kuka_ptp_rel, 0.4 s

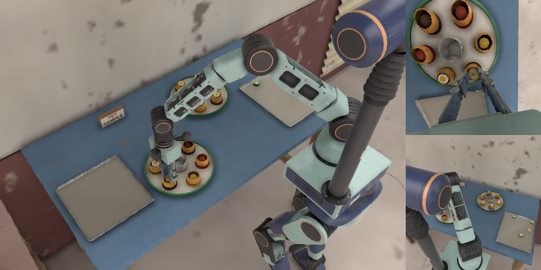R joints -41 47 16 86 -15 49 148, 377 446 70, 0 0 -100, -100 -8 0, 29. Torso joints 379. Base. Camera -358 866 1217, 52 -41 -75, -63 -78 -1

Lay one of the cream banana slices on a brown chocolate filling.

PTP_REL {A1 -0.01, A2 0.25, A3 -0.08, A4 -0.11, A5 -0.01, A6 -0.11, A7 -0.07}
GRIP(39.9)
